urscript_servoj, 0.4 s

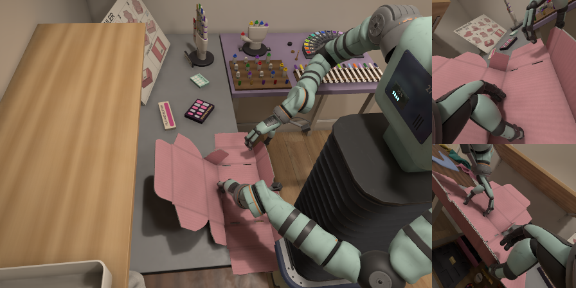R joints 8 44 -42 127 15 -65 72, 379 -142 47, 23 16 -96, 94 22 26, 40, tips 13 13 104, 18 66 105, 4 65 105. L joints 41 27 -47 84 73 -62 13, 477 24 15, -12 -11 -99, -62 79 -1, 63, tips 13 -2 105, 18 -78 105, 3 -78 104. Torso joints 280. Base. Camera 625 476 837, -11 -62 -77, -99 11 5
servoj([0.1401, 0.7627, -0.7385, 2.2209, 0.2623, -1.1317, 1.2551]) # right
rq_move(130) # right
set_thumb([0.013, 0.013, 0.104]) # right
set_index([0.018, 0.066, 0.105]) # right
set_middle([0.004, 0.065, 0.105]) # right
servoj([0.7165, 0.4644, -0.8204, 1.4614, 1.2676, -1.0823, 0.2194]) # left
rq_move(56) # left
set_thumb([0.013, -0.002, 0.105]) # left
set_index([0.018, -0.078, 0.105]) # left
set_middle([0.003, -0.078, 0.104]) # left
set_torso([0.280])
set_base([0.000, 0.000, 0.0000])

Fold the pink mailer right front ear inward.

servoj([0.3003, 0.7401, -0.7319, 2.1398, 0.4368, -1.1399, 1.2510]) # right
set_thumb([0.013, 0.014, 0.104]) # right
set_index([0.018, 0.066, 0.106]) # right
servoj([0.7098, 0.4592, -0.8243, 1.4423, 1.2711, -1.0734, 0.2020]) # left
rq_move(51) # left
set_thumb([0.013, -0.001, 0.105]) # left
set_middle([0.003, -0.078, 0.105]) # left
set_torso([0.279])
set_base([0.000, 0.000, -0.0001])
